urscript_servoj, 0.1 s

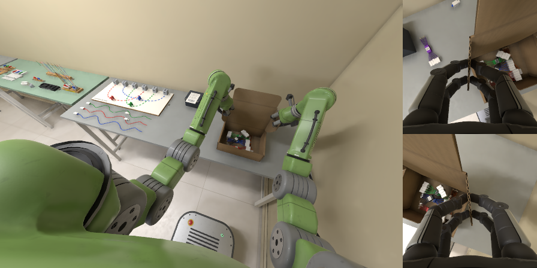R joints 5 20 45 62 59 -131 115, 671 -199 199, 39 15 -91, 40 -92 2, 0, tips 18 -8 145, 18 5 145, -18 8 145, -18 -6 145. L joints -10 18 52 55 47 -124 122, 669 72 199, 39 -15 -91, -38 -92 -2, 0, tips 18 6 146, 18 -7 146, -18 -8 146, -18 5 146. Torso joints 685. Base. Head 19 53. Camera 105 23 723, 56 19 -80, 32 -95 0
servoj([0.0803, 0.3529, 0.7767, 1.0903, 1.0241, -2.2917, 1.9988]) # right
rq_move(255) # right
set_thumb([0.018, -0.008, 0.145]) # right
set_index([0.018, 0.005, 0.145]) # right
set_middle([-0.018, 0.008, 0.145]) # right
set_ring([-0.018, -0.006, 0.145]) # right
servoj([-0.1790, 0.3144, 0.9018, 0.9544, 0.8280, -2.1620, 2.1330]) # left
rq_move(255) # left
set_thumb([0.018, 0.006, 0.146]) # left
set_index([0.018, -0.007, 0.146]) # left
set_middle([-0.018, -0.008, 0.146]) # left
set_ring([-0.018, 0.005, 0.146]) # left
set_torso([0.685])
set_base([0.000, 0.000, 0.0000])
set_head([0.3239, 0.9290])

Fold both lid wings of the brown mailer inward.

servoj([0.0409, 0.3209, 0.8087, 1.0971, 0.9505, -2.2730, 2.1509]) # right
set_thumb([0.018, 0.005, 0.138]) # right
set_index([0.018, -0.015, 0.134]) # right
set_middle([-0.018, -0.013, 0.134]) # right
set_ring([-0.018, 0.015, 0.134]) # right
servoj([-0.2211, 0.2994, 0.9248, 0.9436, 0.7515, -2.1462, 2.3011]) # left
set_thumb([0.018, -0.010, 0.138]) # left
set_index([0.018, 0.016, 0.134]) # left
set_middle([-0.018, 0.014, 0.134]) # left
set_ring([-0.018, -0.016, 0.133]) # left
set_base([0.000, 0.000, -0.0002])
